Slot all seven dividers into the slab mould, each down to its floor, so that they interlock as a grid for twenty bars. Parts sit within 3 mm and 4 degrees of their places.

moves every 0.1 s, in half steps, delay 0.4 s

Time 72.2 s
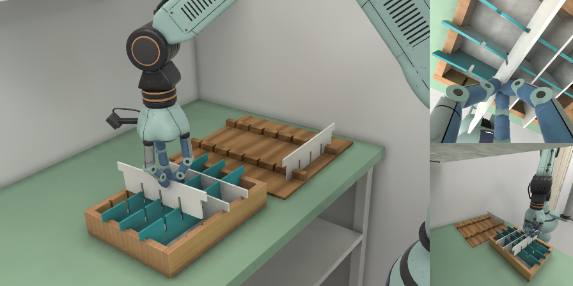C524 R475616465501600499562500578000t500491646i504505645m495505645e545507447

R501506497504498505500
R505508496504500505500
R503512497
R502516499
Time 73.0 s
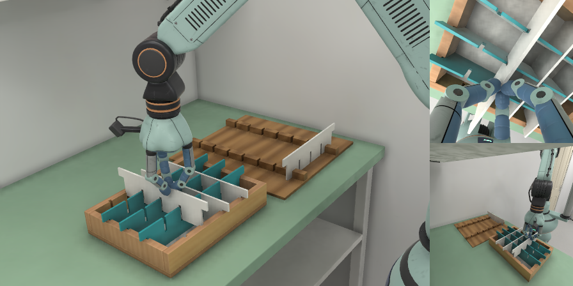C524 R475620465498600501562500579000t500491646i504505645m495505645e544507446

R500518500
R502512499
R502506499
R500502500
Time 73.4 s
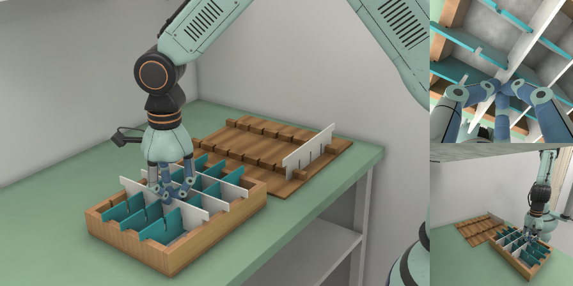C524 R475626465498600501562500579000t500491646i504505645m495505645e542509447

hold
hold
Rt500515491i483489487m517490488
Rt500499500i499500500m501500500
Rt500498500i502501500m498501500
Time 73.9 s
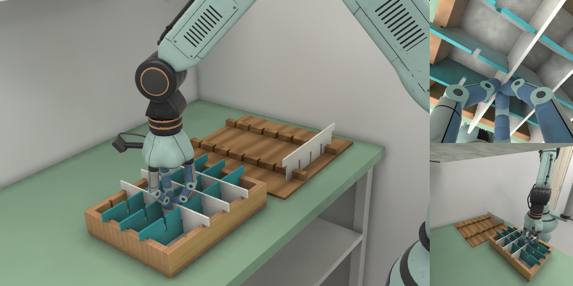C524 R475628465498600501562500579000t500491646i504505645m495505645e541510448

Rt500496500i503502500m497502500
Rt500491500i510505500m491504500
R500500500t500487499i512505500m490505500
Rt500491500i511504501m490504501
Rt500497500i511504502m490504502
Ri512504502m489504503
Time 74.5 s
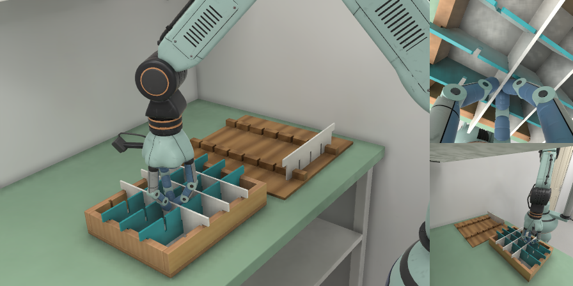C524 R475628465498600501562500579005t500488647i507506646m492506645e541510448

Ri513504503m489504503
R500498500i513504504m488504504
R500490500i514503504m487504504
R503480503500502500500i513503504m488503504
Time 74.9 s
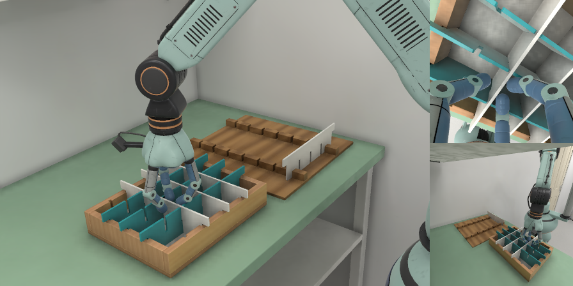C524 R475628465498600501562500579021t500477646i513510644m487509644e541510447

R504466505i512502504m489502503
R514460512500508500500
R531466524500520500500i496499499m504499499
R546476540500530500500i492498498m507498498
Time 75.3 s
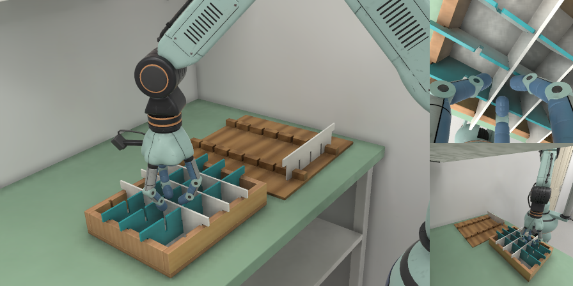C524 R475626464498600501562500579027t500477647i517512645m482512646e542509447

R562486556499540498500i492498498m507498498
R575494562499546498500m504499499
R580498567499550498500
R581498568499552498500
